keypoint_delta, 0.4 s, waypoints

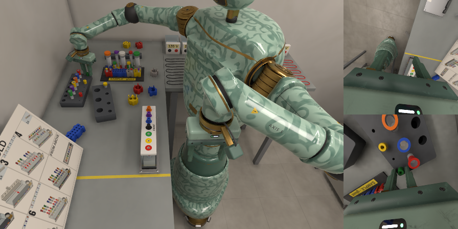R -421 758 1032, 1 100 -1, -96 1 29, 23. L 110 477 326, 1 100 0, -100 1 -7, 68. Base. Camera 805, 4 72 70, 100 -5 0

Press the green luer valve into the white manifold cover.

R499491500479501506522501493 L500500498499499503499499503 B500500500
